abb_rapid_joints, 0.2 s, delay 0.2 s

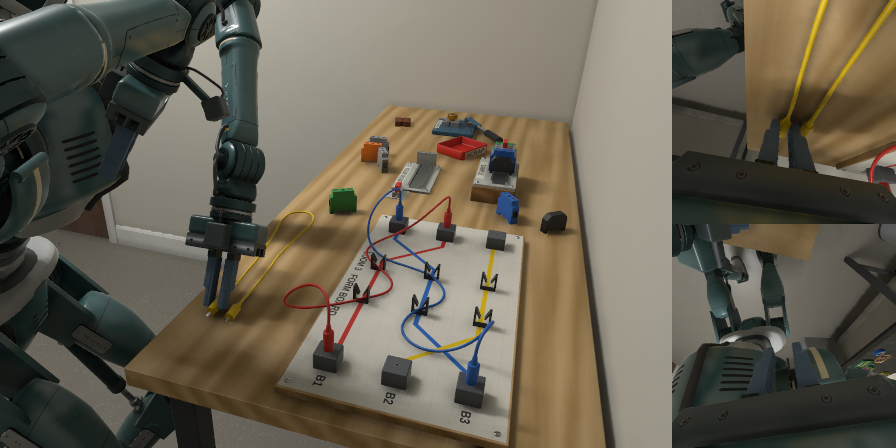R joints 132 46 -99 123 -26 101 76, 209 -161 249, -50 -3 -86, 5 -100 1, 23. L joints 123 -5 -132 107 -21 18 123, 313 -127 20, -16 -49 -86, 95 -30 -1, 13. Torso joints 280. Base. Camera 471 -825 498, 3 89 -45, 100 -2 1
T_ROB_R: MoveAbsJ [131.5,46.3,-99.1,123.5,-25.5,101.2,76.5], vmax, fine, tool0;
T_ROB_R: g_MoveTo 23.1;
T_ROB_L: MoveAbsJ [122.9,-5.5,-131.9,106.9,-20.5,18.0,123.4], vmax, fine, tool0;
T_ROB_L: g_MoveTo 12.5;
Set_torso [280.3];
Set_base [0.0,0.0,0.0];

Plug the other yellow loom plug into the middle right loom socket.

T_ROB_R: MoveAbsJ [125.9,41.6,-98.7,121.8,-33.3,101.4,67.2], vmax, fine, tool0;
T_ROB_L: MoveAbsJ [130.8,2.3,-128.9,111.1,-18.4,25.2,123.1], vmax, fine, tool0;
T_ROB_L: g_MoveTo 0.0;
Set_base [0.0,0.1,0.0];
